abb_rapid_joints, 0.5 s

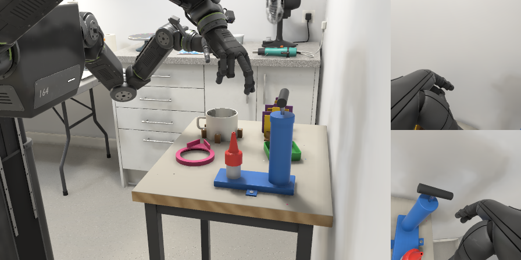R joints 128 0 -124 85 -81 81 -64, 544 3 1088, 0 0 -100, 75 -67 0, 81, tips 13 -11 103, 20 89 104, 5 90 105, -8 34 55, -18 33 50. L joints -2 44 19 139 47 -55 76, 480 262 1105, 55 -71 -43, -83 -51 -22, 61, tips 13 11 103, 13 -89 104, 5 -36 63, -8 -34 56, -18 -33 51. Torso joints 721. Base. Camera 656 -796 1292, -23 91 -36, 97 23 -3
T_ROB_R: MoveAbsJ [128.2,-0.5,-123.6,85.1,-80.8,80.9,-63.8], vmax, fine, tool0;
T_ROB_R: g_MoveTo 80.6;
T_ROB_R: Set_thumb [12.7,-10.6,103.2];
T_ROB_R: Set_index [19.9,88.9,104.3];
T_ROB_R: Set_middle [5.3,89.6,105.3];
T_ROB_R: Set_ring [-8.4,33.6,55.5];
T_ROB_R: Set_little [-18.3,33.3,50.4];
T_ROB_L: MoveAbsJ [-2.2,43.6,19.1,138.6,47.0,-55.4,75.5], vmax, fine, tool0;
T_ROB_L: g_MoveTo 60.6;
T_ROB_L: Set_thumb [12.7,10.6,103.2];
T_ROB_L: Set_index [13.0,-88.8,103.9];
T_ROB_L: Set_middle [5.4,-36.4,62.9];
T_ROB_L: Set_ring [-8.3,-33.6,55.8];
T_ROB_L: Set_little [-18.4,-33.2,50.6];
Set_torso [721.4];
Set_base [0.0,0.0,0.0];

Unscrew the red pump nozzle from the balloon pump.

T_ROB_R: MoveAbsJ [121.5,-4.8,-127.3,82.2,-81.0,81.5,-52.9], vmax, fine, tool0;
T_ROB_R: g_MoveTo 63.0;
T_ROB_R: Set_thumb [12.8,2.1,104.5];
T_ROB_R: Set_index [19.8,74.7,105.5];
T_ROB_R: Set_middle [5.3,77.0,105.3];
T_ROB_R: Set_ring [-8.4,33.7,55.3];
T_ROB_R: Set_little [-18.1,32.8,50.1];
T_ROB_L: MoveAbsJ [-2.1,43.6,19.1,138.5,47.0,-55.4,75.5], vmax, fine, tool0;
T_ROB_L: g_MoveTo 60.7;
T_ROB_L: Set_thumb [12.6,10.3,103.3];
T_ROB_L: Set_index [13.5,-89.0,104.3];
T_ROB_L: Set_middle [5.3,-36.0,63.2];
T_ROB_L: Set_ring [-8.7,-33.3,56.3];
T_ROB_L: Set_little [-18.2,-33.3,50.6];
Set_base [-0.1,0.1,0.0];
